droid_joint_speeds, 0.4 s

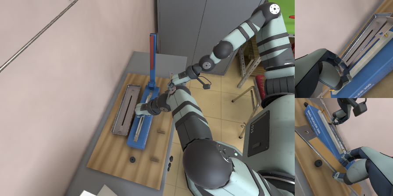R joints 142 47 51 129 41 11 -41, 477 -136 135, 18 4 -98, 86 48 18, 25, tips 13 20 104, 20 58 105, 6 57 105, -8 36 47. L joints 129 5 57 92 64 3 4, 570 46 118, 7 2 -100, -98 -17 -7, 0, tips 14 -31 91, 16 -45 92, 6 -37 56, -8 -35 50. Torso joints 609. Base. Camera 374 297 734, 30 -46 -83, -90 -42 -9

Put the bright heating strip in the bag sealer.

[0.00, 0.00, 0.00, 0.01, 0.00, 0.00, 0.00, 0.87, 0.000, 0.000, 0.000, 0.000, 0.000, 0.000, 0.000, 0.000, 0.000, 0.000, 0.000, 0.000, -0.09, -0.11, -0.04, -0.19, -0.05, 0.00, -0.05, 1.00, 0.000, 0.000, 0.000, 0.000, 0.000, 0.000, 0.000, 0.000, 0.000, 0.000, 0.000, 0.000, 0.000, 0.000, 0.000, 0.000]
